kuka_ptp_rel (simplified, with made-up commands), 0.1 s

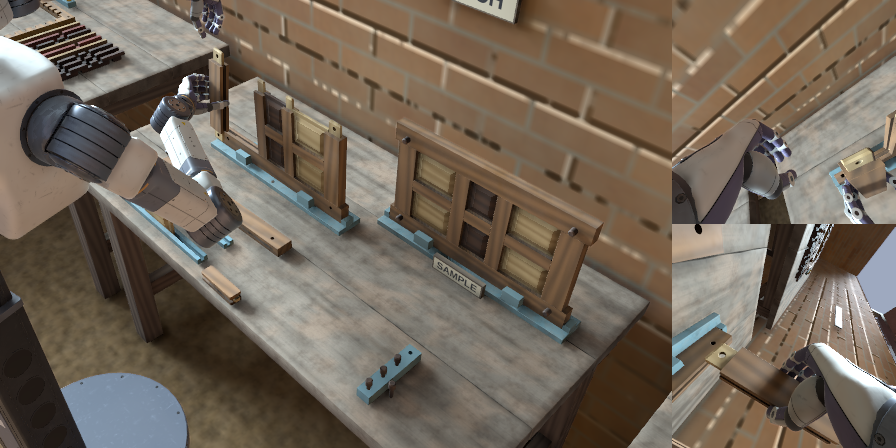R joints 34 8 -58 90 -24 -44 -25, 646 59 200, 93 -26 -27, 27 96 -3, 44, tips 15 13 125, 21 72 125, 4 72 125, -12 71 121, -27 79 109. L joints 89 29 -83 73 67 -65 35, 717 125 338, 0 0 -100, -97 22 0, 19, tips 15 -30 124, 21 -64 125, 4 -64 126, -13 -65 121, -27 -66 109. Torso joints 740. Base. Camera -447 -1008 1098, 63 40 -66, 55 -84 1

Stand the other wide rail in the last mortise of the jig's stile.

R: PTP_REL {A1 1.08, A2 -1.38, A3 0.12, A4 -3.78, A5 -1.44, A6 2.40, A7 0.63}
R: GRIP(29.2)
L: GRIP(19.9)
